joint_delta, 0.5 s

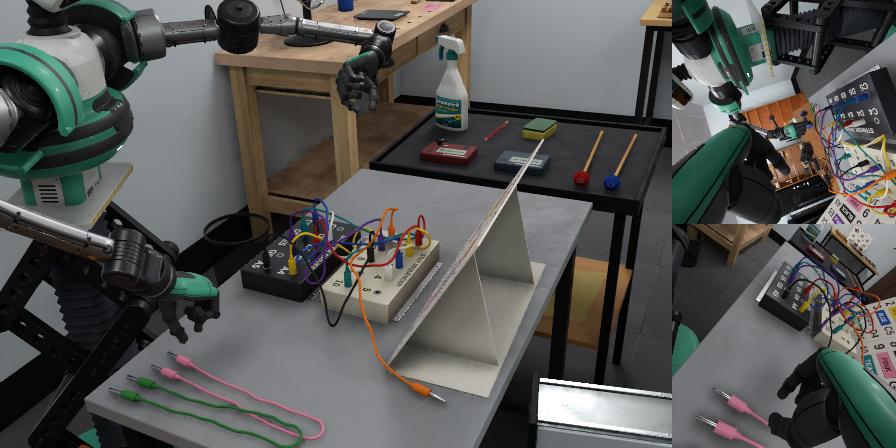R joints 39 108 -75 129 121 -25 -63, 271 -316 886, -4 2 -100, 56 83 -1, 8, tips 15 30 124, 16 63 126, 6 43 74, -10 40 66, -21 39 60. L joints 95 30 -120 30 0 110 -5, 562 202 1075, 26 -86 -43, 95 30 -1, 8, tips 15 -30 124, 15 -63 125, 6 -43 74, -10 -40 66, -22 -39 59. Torso joints 314. Base. Camera 580 -1249 1550, -6 89 -46, 100 3 -7

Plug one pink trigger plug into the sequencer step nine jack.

R514499449469557493416501t499500500i500500499m500500500r500500500l501500499 L500501500502500499500501t500500500i500500501m500500500r500500499l501499499 B500500500
